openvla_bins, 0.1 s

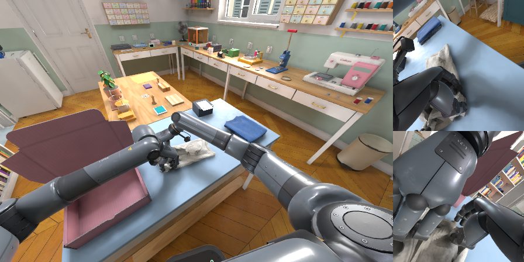R -195 107 687, -27 76 59, -91 0 -41, 28, tips 17 25 124, 26 69 125, 6 69 124, -15 69 121. L -134 172 617, -22 81 54, -81 15 -57, 28, tips 17 -25 124, 26 -69 125, 6 -70 125, -15 -69 121. Base. Head -14 43. Camera 580, 0 -73 -68

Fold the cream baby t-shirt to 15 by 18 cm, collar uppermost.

128 127 127 128 129 127 74 128 128 128 128 128 128 128 128 128 128 128 128 128 127 127 129 129 127 75 128 128 128 128 128 128 128 128 128 128 128 128 128 128 128 128 128
